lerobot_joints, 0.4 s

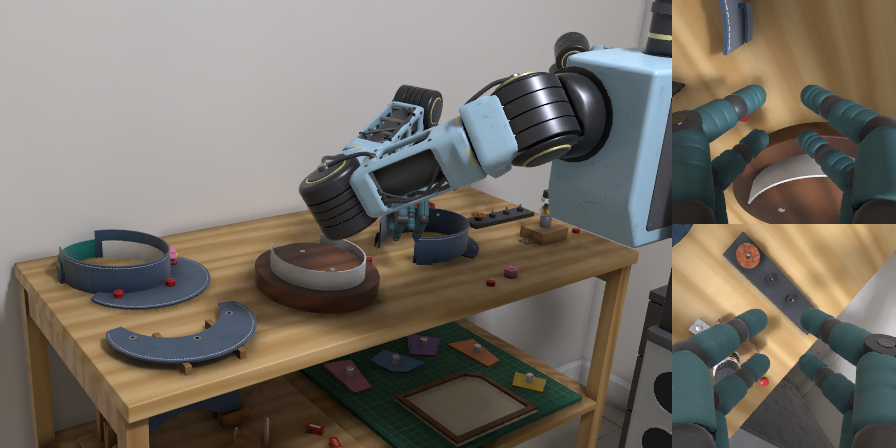R joints 55 63 -48 120 63 -93 91, 492 -269 976, 38 -3 -93, 67 -69 29, 21, tips 19 -19 131, 19 19 131, -19 19 131, -19 -19 131. L joints 51 35 -59 114 60 -104 39, 426 111 888, 6 -2 -100, -90 43 -6, 22, tips 19 19 131, 19 -20 131, -19 -19 131, -19 19 131. Torso joints 680. Base. Camera -548 987 1365, 75 -56 -34, -58 -81 5
{"right_j1.pos": 54.6, "right_j2.pos": 63.0, "right_j3.pos": -47.7, "right_j4.pos": 120.5, "right_j5.pos": 63.5, "right_j6.pos": -92.7, "right_j7.pos": 91.1, "right_grip.pos": 19, "right_thumb_x.pos": 18.6, "right_thumb_y.pos": -18.6, "right_thumb_z.pos": 131.3, "right_index_x.pos": 18.6, "right_index_y.pos": 18.9, "right_index_z.pos": 131.1, "right_middle_x.pos": -18.6, "right_middle_y.pos": 18.9, "right_middle_z.pos": 131.1, "right_ring_x.pos": -18.6, "right_ring_y.pos": -18.8, "right_ring_z.pos": 131.1, "left_j1.pos": 51.3, "left_j2.pos": 35.1, "left_j3.pos": -58.6, "left_j4.pos": 113.5, "left_j5.pos": 60.5, "left_j6.pos": -104.4, "left_j7.pos": 39.2, "left_grip.pos": 20, "left_thumb_x.pos": 18.6, "left_thumb_y.pos": 18.6, "left_thumb_z.pos": 131.2, "left_index_x.pos": 18.6, "left_index_y.pos": -19.8, "left_index_z.pos": 130.5, "left_middle_x.pos": -18.6, "left_middle_y.pos": -19.4, "left_middle_z.pos": 130.8, "left_ring_x.pos": -18.6, "left_ring_y.pos": 18.8, "left_ring_z.pos": 130.9, "t1.pos": 679.9, "forward.pos": 0.0, "left.pos": 0.0, "turn_left.pos": 0.0}

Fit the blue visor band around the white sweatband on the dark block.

{"right_j1.pos": 54.5, "right_j2.pos": 63.1, "right_j3.pos": -47.6, "right_j4.pos": 120.6, "right_j5.pos": 63.5, "right_j6.pos": -92.5, "right_j7.pos": 91.1, "right_grip.pos": 19, "right_thumb_x.pos": 18.6, "right_thumb_y.pos": -18.8, "right_thumb_z.pos": 131.3, "right_index_x.pos": 18.6, "right_index_y.pos": 18.7, "right_index_z.pos": 131.4, "right_middle_x.pos": -18.6, "right_middle_y.pos": 18.7, "right_middle_z.pos": 131.4, "right_ring_x.pos": -18.6, "right_ring_y.pos": -18.6, "right_ring_z.pos": 131.4, "left_j1.pos": 58.5, "left_j2.pos": 15.8, "left_j3.pos": -69.1, "left_j4.pos": 99.4, "left_j5.pos": 57.3, "left_j6.pos": -103.2, "left_j7.pos": 67.4, "left_grip.pos": 20, "left_thumb_x.pos": 18.8, "left_thumb_y.pos": 19.1, "left_thumb_z.pos": 130.9, "left_index_x.pos": 18.6, "left_index_y.pos": -20.0, "left_index_z.pos": 130.6, "left_middle_x.pos": -18.6, "left_middle_y.pos": -20.0, "left_middle_z.pos": 130.8, "left_ring_x.pos": -18.6, "left_ring_y.pos": 19.1, "left_ring_z.pos": 131.0, "t1.pos": 680.0, "forward.pos": -0.1, "left.pos": -0.1, "turn_left.pos": 0.0}
